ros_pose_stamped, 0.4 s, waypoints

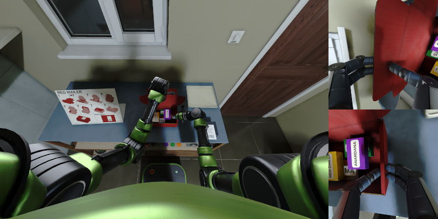R 508 -99 75, 34 17 -92, 4 -99 -16, 10, tips 0 -14 144, 12 14 146, -12 14 146. L 629 21 270, 79 -1 -61, -61 0 -79, 23, tips 0 20 129, 12 -20 130, -12 -20 130. Base. Camera 101 0 911, 50 1 -87, 1 -100 0
right_pose: {position: {x: 0.5076, y: -0.0993, z: 0.0754}, orientation: {x: -0.981, y: -0.007, z: -0.174, w: 0.085}}
right_gripper: {position: 0.0102}
right_thumb: {thumb_x: 0.0000, thumb_y: -0.0136, thumb_z: 0.1445}
right_index: {index_x: 0.0115, index_y: 0.0136, index_z: 0.1459}
right_middle: {middle_x: -0.0115, middle_y: 0.0137, middle_z: 0.1458}
left_pose: {position: {x: 0.6287, y: 0.0207, z: 0.2700}, orientation: {x: -0.632, y: 0.639, z: -0.314, w: 0.307}}
left_gripper: {position: 0.0232}
left_thumb: {thumb_x: 0.0000, thumb_y: 0.0205, thumb_z: 0.1292}
left_index: {index_x: 0.0115, index_y: -0.0199, index_z: 0.1303}
left_middle: {middle_x: -0.0115, middle_y: -0.0198, middle_z: 0.1302}
base: {forward: 0.0000, left: 0.0000, turn_left: 0.000}

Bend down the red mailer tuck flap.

right_pose: {position: {x: 0.5075, y: -0.0999, z: 0.0737}, orientation: {x: -0.981, y: -0.007, z: -0.175, w: 0.084}}
right_gripper: {position: 0.0000}
right_thumb: {thumb_x: 0.0000, thumb_y: 0.0031, thumb_z: 0.1367}
right_index: {index_x: 0.0115, index_y: 0.0004, index_z: 0.1406}
right_middle: {middle_x: -0.0115, middle_y: 0.0004, middle_z: 0.1405}
left_pose: {position: {x: 0.6184, y: 0.0210, z: 0.2680}, orientation: {x: -0.578, y: 0.584, z: -0.407, w: 0.400}}
left_gripper: {position: 0.0016}
left_thumb: {thumb_x: 0.0000, thumb_y: 0.0141, thumb_z: 0.1293}
left_index: {index_x: 0.0115, index_y: -0.0135, index_z: 0.1304}
left_middle: {middle_x: -0.0115, middle_y: -0.0149, middle_z: 0.1302}
base: {forward: 0.0001, left: 0.0000, turn_left: -0.001}
